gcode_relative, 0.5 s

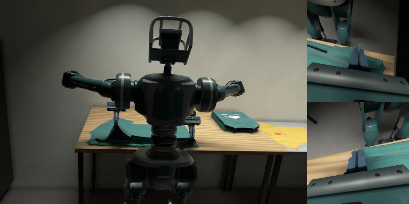R 221 -217 79, -63 -1 -78, -1 100 0, 3. L 225 248 152, -63 -1 -78, -2 100 0, 4. Base. Camera -1194 193 695, 95 -11 -28, -9 -99 7

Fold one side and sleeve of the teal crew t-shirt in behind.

T1 G91 G1 X12.3 Y0.2 Z-9.0 A0.1 B5.3 C0.0 S0.0
T2 G91 G1 X30.8 Y0.6 Z-26.4 A0.0 B5.3 C-0.5 S0.1
